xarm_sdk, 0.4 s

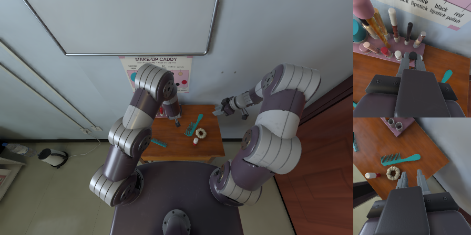R 461 -240 919, 26 46 -85, 86 -50 -1, 27. L 521 22 877, 69 4 -73, 11 -99 4, 18. Base. Head 0 57. Camera 12 -3 1548, 54 0 -84, 0 -100 0
right.set_servo_cartesian([461.2, -239.7, 918.8, -179.2, -32.1, 59.5])
right.set_gripper_position(245)
left.set_servo_cartesian([521.3, 22.2, 877.1, 176.6, -43.3, 8.5])
left.set_gripper_position(164)
base.move(0.0, 0.0, 0.0)
head.move(0.1, 57.2)

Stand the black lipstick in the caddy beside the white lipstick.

right.set_servo_cartesian([461.4, -239.0, 918.8, -179.3, -32.1, 59.5])
left.set_servo_cartesian([523.1, 21.0, 864.9, 179.5, -45.0, 6.3])
left.set_gripper_position(0)
head.move(0.2, 57.1)
